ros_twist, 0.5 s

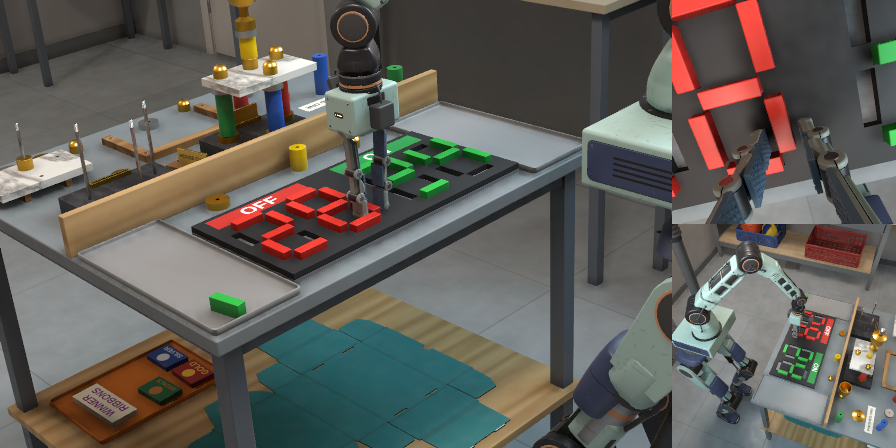R 425 245 41, -1 0 -100, -1 -100 0, 30. Base. Camera -705 1305 750, 68 -59 -43, -68 -72 -8

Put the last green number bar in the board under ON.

twist: {linear: {x: -0.003, y: 0.022, z: 0.048}, angular: {x: 0.00, y: 0.00, z: 0.02}}
gripper: {position: 0.030}
cmd_vel: {linear: {x: 0.000, y: 0.000}, angular: {z: 0.000}}
